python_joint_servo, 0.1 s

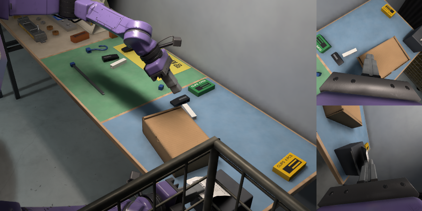R joints 60 79 87 97 -118 20 96, 599 -366 931, 88 41 -24, 22 10 97, 0. L joints 77 24 97 85 35 74 20, 638 9 970, 52 -24 -82, -42 -91 0, 0. Torso joints 786. Base. Camera 384 -924 1632, 16 78 -60, 98 -20 1
right.servo_j([1.050, 1.384, 1.519, 1.697, -2.062, 0.351, 1.672])
right.gripper.move(0.000)
left.servo_j([1.339, 0.417, 1.698, 1.489, 0.609, 1.292, 0.353])
left.gripper.move(0.000)
torso.move(0.786)
base.move(0.000, 0.000, 0.000)

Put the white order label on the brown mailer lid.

right.servo_j([1.009, 1.404, 1.610, 1.858, -1.453, 0.276, 1.097])
base.move(0.000, 0.000, 0.001)
